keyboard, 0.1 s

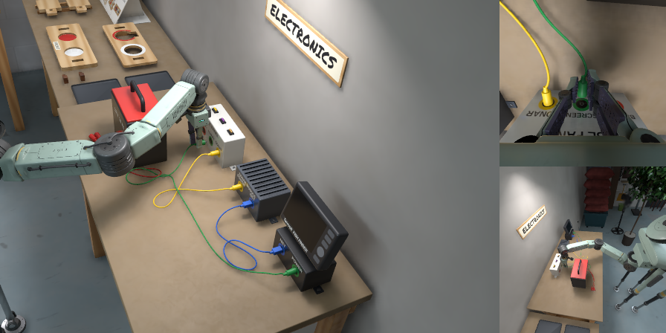R -73 1089 1357, 6 100 4, -48 0 88, 15. Base. Camera 1146, 7 66 75, 100 -10 0

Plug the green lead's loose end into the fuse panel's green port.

> d5 w2 x15
